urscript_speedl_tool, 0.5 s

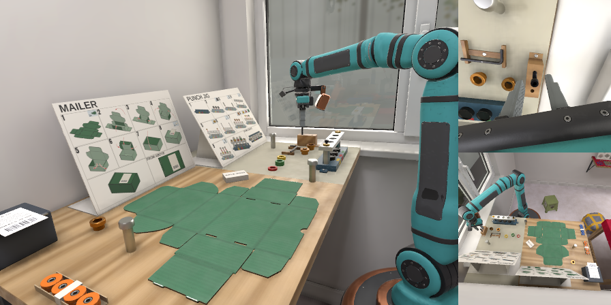R 309 230 1230, 0 100 -1, 17 1 99, 35. Camera 331, -2 27 96, 100 7 0

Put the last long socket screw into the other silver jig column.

speedl(in_tool([-0.001, 0.001, 0.002, 0.01, 0.00, 0.00]), a=5)
rq_move(255)
